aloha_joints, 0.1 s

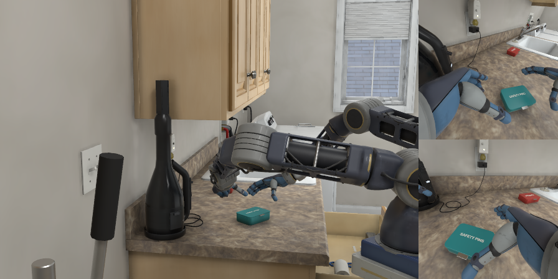R joints -3 70 -8 65 -85 -40 118, 905 -3 288, -3 69 -72, 100 4 0, 81, tips 12 -31 90, 18 108 91, 3 109 92, -11 109 90. L joints 49 79 64 83 -45 13 37, 865 149 339, 11 -78 -62, -96 -24 12, 60, tips 13 11 103, 13 -87 104, 5 -37 62, -9 -34 55. Torso joints 692. Camera -393 1073 776, 83 -54 -16, -55 -84 0
[0.861, 1.373, 1.117, 1.451, -0.788, 0.222, 0.651, 0.75, 0.013, 0.011, 0.103, 0.013, -0.087, 0.104, 0.005, -0.037, 0.062, -0.009, -0.034, 0.055, -0.056, 1.220, -0.144, 1.137, -1.480, -0.706, 2.066, 1.00, 0.012, -0.031, 0.090, 0.018, 0.108, 0.091, 0.003, 0.109, 0.092, -0.011, 0.109, 0.090, 0.692]

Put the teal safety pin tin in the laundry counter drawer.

[0.861, 1.374, 1.117, 1.450, -0.788, 0.222, 0.651, 0.74, 0.013, 0.010, 0.103, 0.013, -0.089, 0.104, 0.005, -0.037, 0.062, -0.009, -0.034, 0.055, -0.051, 1.238, -0.136, 1.127, -1.467, -0.708, 2.051, 1.00, 0.012, -0.020, 0.099, 0.018, 0.098, 0.099, 0.003, 0.097, 0.101, -0.011, 0.097, 0.098, 0.692]
